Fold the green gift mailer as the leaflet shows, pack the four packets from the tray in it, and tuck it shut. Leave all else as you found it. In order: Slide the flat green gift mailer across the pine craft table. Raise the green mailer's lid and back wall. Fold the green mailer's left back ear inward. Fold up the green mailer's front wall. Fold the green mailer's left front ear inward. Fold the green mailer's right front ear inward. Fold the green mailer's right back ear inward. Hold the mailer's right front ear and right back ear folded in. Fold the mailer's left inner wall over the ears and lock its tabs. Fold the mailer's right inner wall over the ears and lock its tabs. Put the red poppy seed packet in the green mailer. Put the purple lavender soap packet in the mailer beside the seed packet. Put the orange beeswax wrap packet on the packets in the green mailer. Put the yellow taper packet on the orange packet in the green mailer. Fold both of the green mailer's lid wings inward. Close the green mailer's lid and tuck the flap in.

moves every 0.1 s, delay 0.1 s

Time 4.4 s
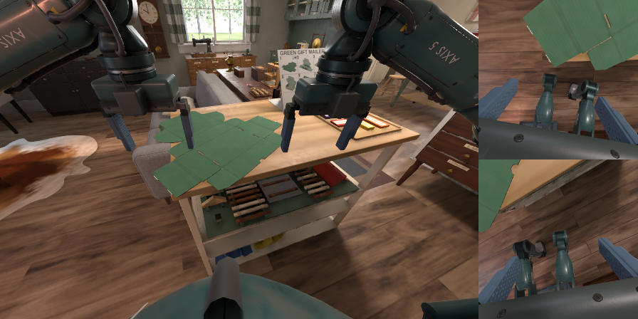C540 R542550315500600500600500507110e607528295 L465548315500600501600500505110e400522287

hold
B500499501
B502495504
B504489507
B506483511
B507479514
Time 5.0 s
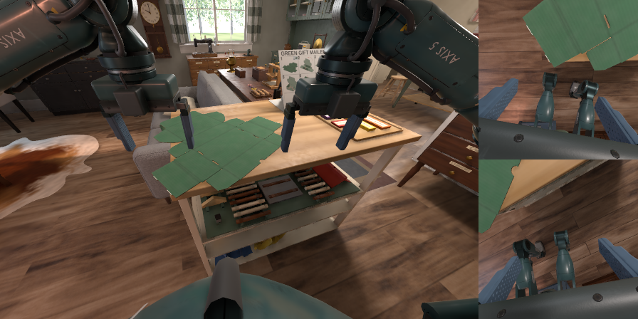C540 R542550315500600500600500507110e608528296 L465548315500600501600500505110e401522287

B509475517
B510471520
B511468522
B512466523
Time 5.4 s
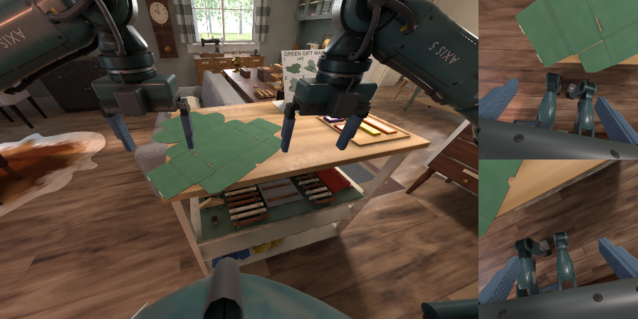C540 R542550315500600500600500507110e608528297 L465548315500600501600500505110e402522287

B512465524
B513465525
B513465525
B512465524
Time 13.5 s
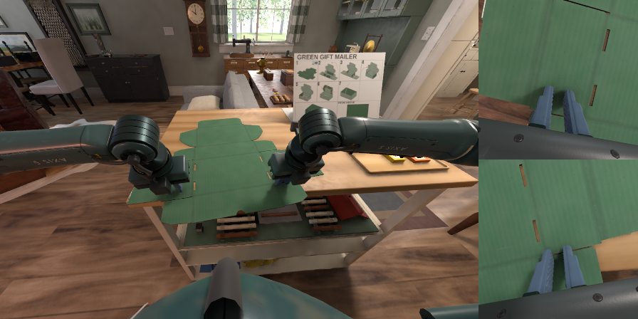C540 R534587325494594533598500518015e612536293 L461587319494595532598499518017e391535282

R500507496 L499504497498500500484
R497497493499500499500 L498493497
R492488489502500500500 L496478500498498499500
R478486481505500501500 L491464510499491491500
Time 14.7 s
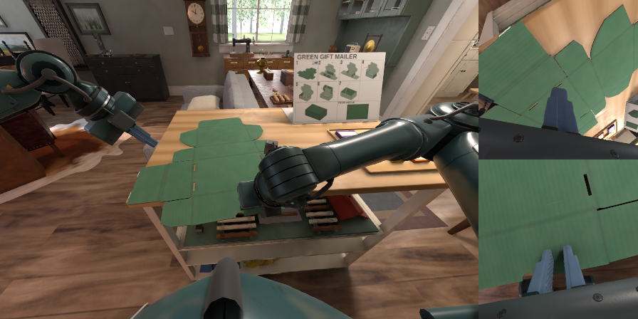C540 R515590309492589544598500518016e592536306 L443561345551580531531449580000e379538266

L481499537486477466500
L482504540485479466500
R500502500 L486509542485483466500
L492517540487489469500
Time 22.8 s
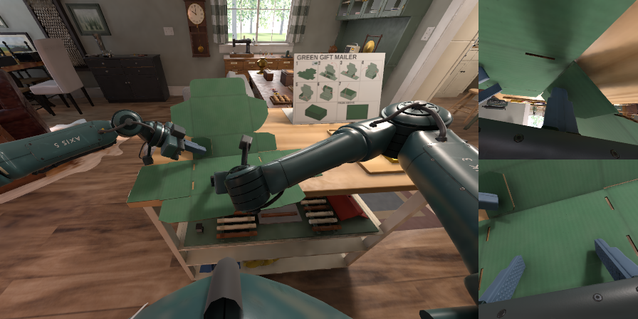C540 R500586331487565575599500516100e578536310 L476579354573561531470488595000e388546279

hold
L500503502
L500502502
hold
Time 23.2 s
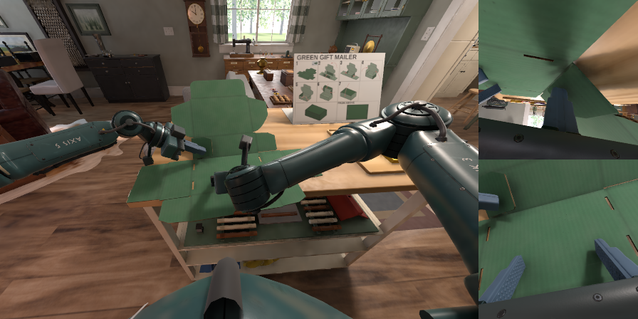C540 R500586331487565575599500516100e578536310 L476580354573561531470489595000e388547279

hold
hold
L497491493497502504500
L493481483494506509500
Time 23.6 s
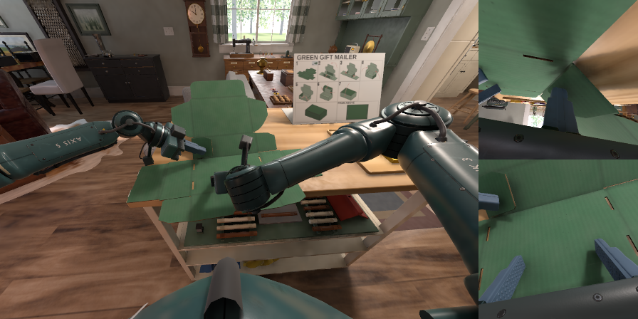C540 R500586331487565575599500516100e578536310 L476578353572563529471489595000e388545279

L490474472496512515500
R502510499 L489474464500518519500
R502500500495500499500 L489480462507524520500
R503490502492500498493 L489487462513528520500
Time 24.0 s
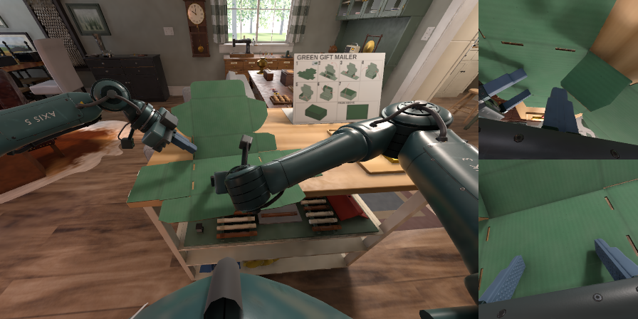C540 R500586330488567574599500516100e579536310 L471568338559580514499483599000e387536277

R506486510484500497500 L489491462516529519500
R510490516473500495491 L491491462517529519500e494485489
R512496520466500495500 L495494463515530519500e498483493
R512500520465500495496 L500498463512531520500e502486500
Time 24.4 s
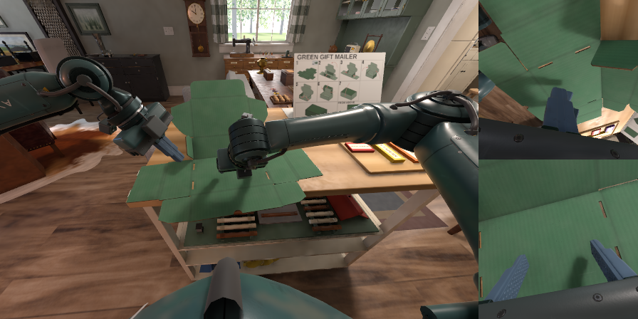C540 R505582338494592540599500516085e583531308 L467565320537592514552467579000e384529273

R510502517469500496500 L509505463508532520500e512488512
R508505514473499496500 L519510464504533520500e522486523
R506511510481499497500 L523513466502532520500
R504515506489500498500 L525515466502531520500
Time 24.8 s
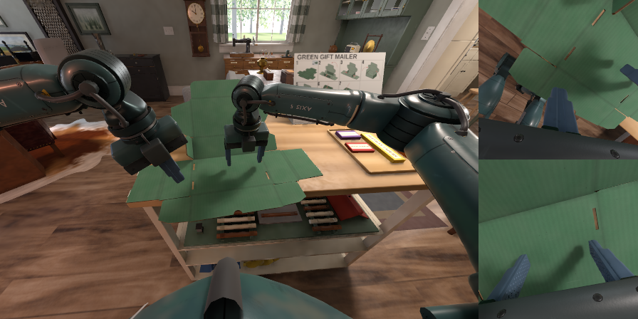C540 R508585343499600505599500517085e578533310 L475569304513599509590485541000e393524281

R503518502 L526521467501526517500
R501519501 L526526469501520513500
R500512501 L522527476500512507500
L516524485500504502500
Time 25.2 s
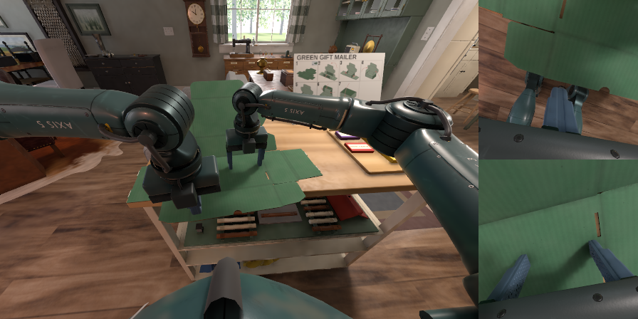C540 R508588344499600504599500517085e577536311 L485580293498600509599500516000e410522294

L509516493
hold
hold
hold
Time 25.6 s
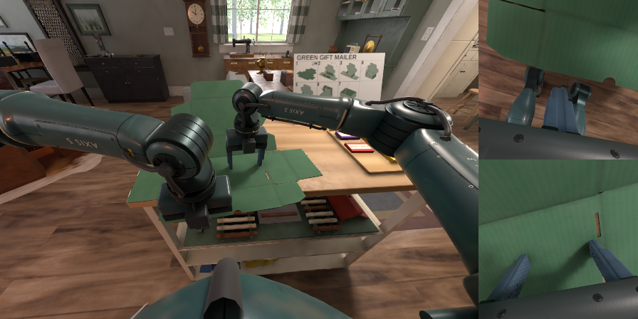C540 R508588344499600504599500517085e577536311 L486582291498600509599500517000e413523296

hold
hold
L500499502
hold
hold
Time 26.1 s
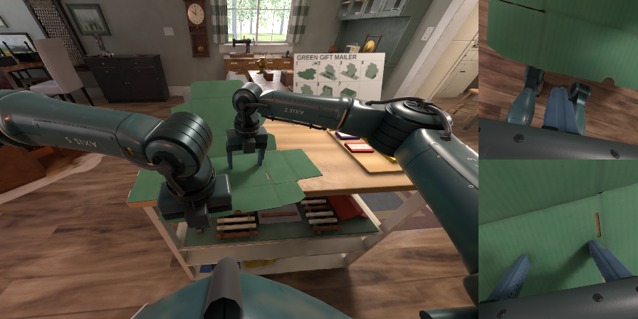C540 R508588344499600504599500517085e577536311 L486582291498600509599500517000e412523295

hold
L501513501502500500500e504501502
L502527502506500501500
L502534506510500502500
L501532510514500503500
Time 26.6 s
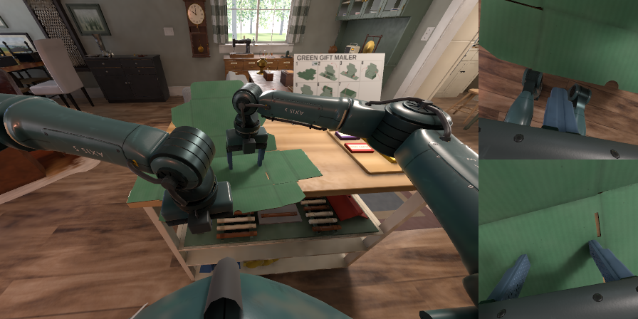C540 R508588344499600504599500517085e577536311 L487590292497599515599500517000e416526298

L498517515516500503500
L496499516516500502500
L496483513511500501500
L496473508505500500500
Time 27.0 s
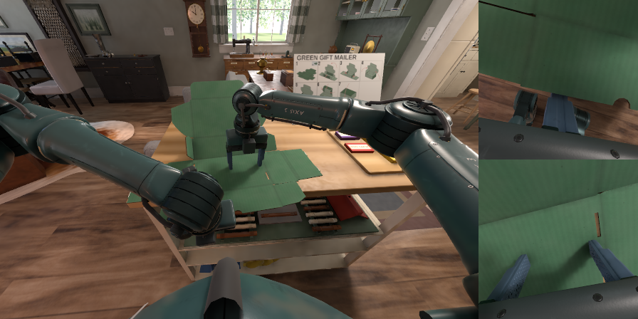C540 R508588344499600504599500517085e577536311 L486593298494592538599500517000e419524299

L495468511503499498500
L494468514504499496500
L493471519505499493500
L491475524505500491500
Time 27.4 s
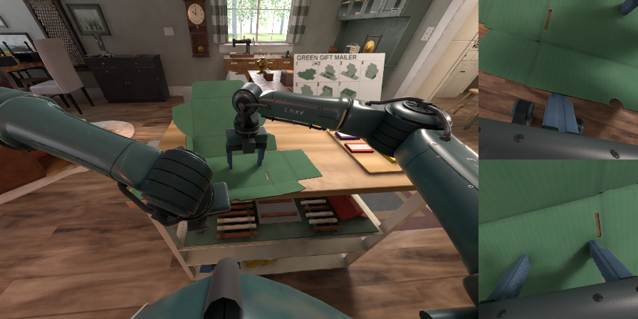C540 R508588344499600504599501516084e577536311 L484580303499590543598493517000e411518293

L490480529506500489500
L489486532506499489500
L490494534506499490500e474512483
L491501535506498492500e480511487
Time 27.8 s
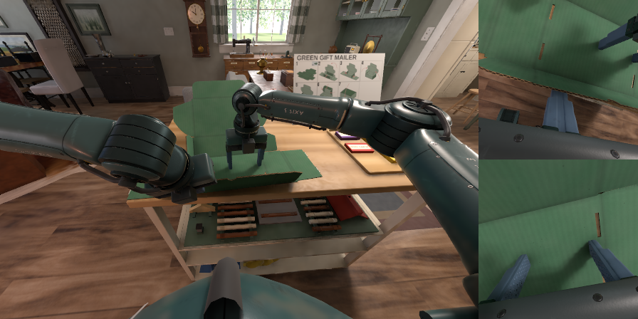C540 R508588344499600504599500516084e577536311 L480574313512586549596478516000e398522285

L493507533505498494500
L494510529504499497500
L496507518
L498502507
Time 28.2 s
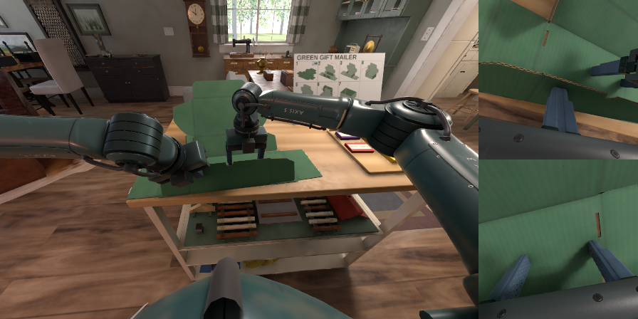C540 R508588344499600504599500516084e577536311 L478576325517582555594469516000e394526284

L501496492499500501500
L503492480497500500500
L501496472493501493500
L496502470490502483500
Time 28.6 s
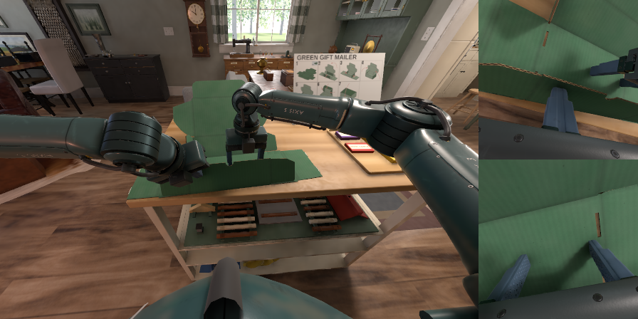C540 R508588344499600504599500516084e577536311 L478574318520583551593467517000e392525281

L490508473488502475500
L485512478487503472500
L479512483485505473500
L473510488484507475500
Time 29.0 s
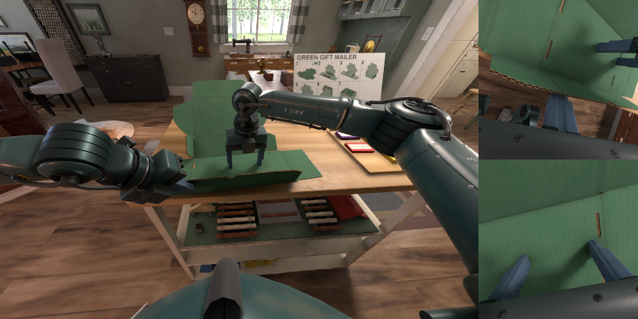C540 R508588344499600504599500516084e577536310 L473578308549579536578441521000e375538257

L471508494485508478500
L473504501487508481500
L486496516493505489500
L501490528497502496500
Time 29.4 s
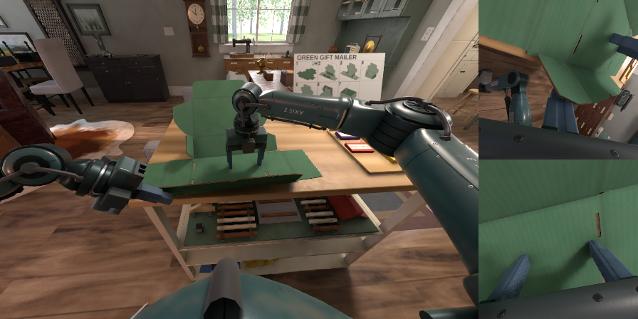C540 R508588344499600504599500516084e577536311 L461579309575565514560425528000e371542245

L516490529e509496535
L525493525e511495536
L532498515e513496532
L535503505e512497527
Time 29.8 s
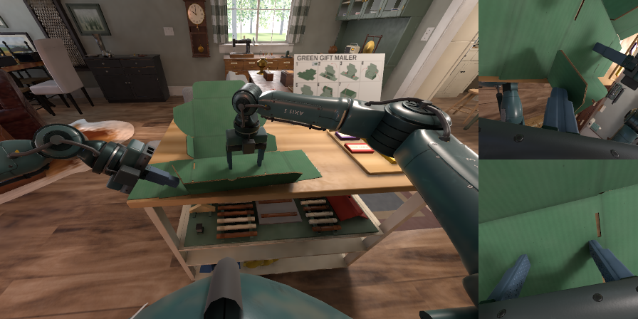C540 R508589344499600504599500516084e577536311 L469576318575564513560425528000e375541259

L533508497e510498521
L528510493
L516507495
L505504498
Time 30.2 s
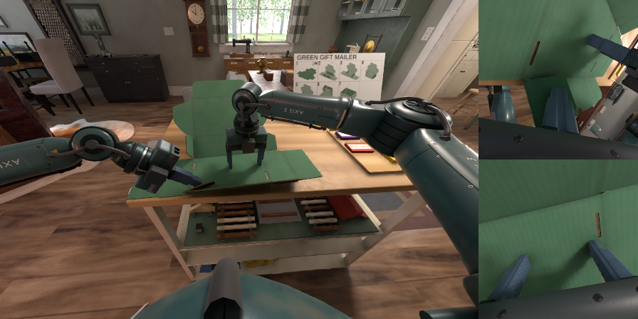C540 R508588344499600504599500516084e577536311 L482579316575565513560425528000e379540266

hold
hold
L500501501500500500500
hold
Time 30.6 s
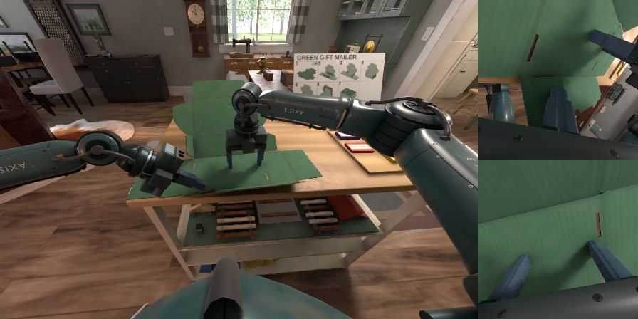C540 R508588344499600504599500516084e577536311 L482579316575564513559425528000e379540266

R504505500499499500475 L500499507500501503514
R508492500499500500500 L499496518501504508508
R519479498499502504460 L500493528501506515522
R531471493498503511460 L501492532501507521500
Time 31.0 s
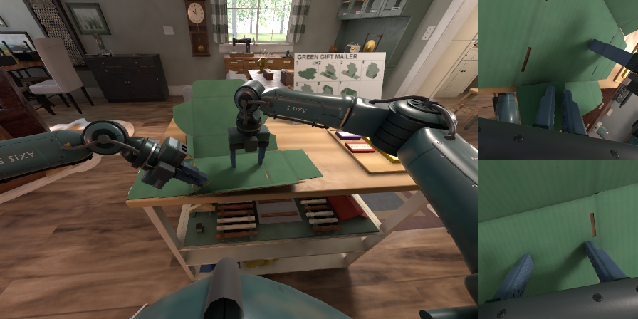C540 R512584343497600503599503515066e582534309 L482577322568573510569432524007e384537273

R543477487496503518460 L504496530501506525540
R549485483494503522460 L506501523500505527532e543469537
R551489481494503524460 L506505517499504528540e547469533
R551490480494503524460 L506506514499503528535
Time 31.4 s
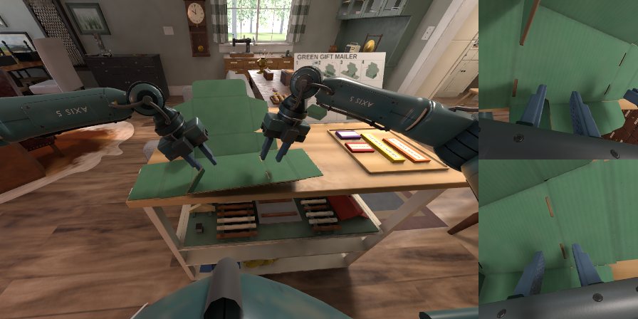C540 R532576337467594497594533509030e610539295 L484577333535593505592464517043e401525289

R548495476493503524500 L506508512499502526540
R542503468493504524500 L506509510499502522533
R532512461493504523500 L504513507500502516500
R520519456493504520500 L502517504500501509500
